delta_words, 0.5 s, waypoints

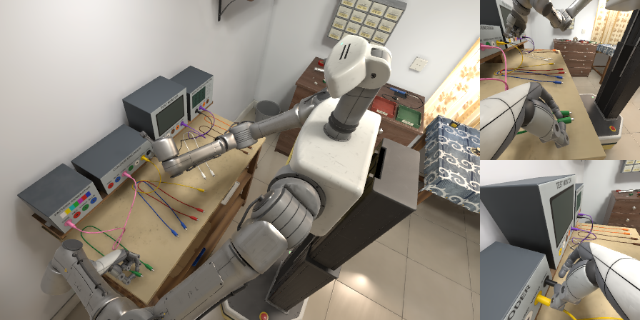R -265 843 717, -59 80 10, 40 18 90, 6, tips 17 36 122, 18 67 123, 7 48 70, -12 46 62. L -243 958 257, 57 80 -21, -31 -3 -95, 0, tips 18 -39 122, 19 -62 123, 7 -47 75, -11 -43 66. Base. Camera 1744, 10 76 64, 99 -13 0

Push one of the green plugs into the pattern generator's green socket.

R right 70 up 20 near 30 tipnear 9 ccw 48 tipright 4 close 1t499499500i500500500m500499510r501498509 L left 30 up 60 away 40 tipnear 2 ccw 50 tipleft 12 open 1t501489497i502510496m500500494r500499495 B501500500
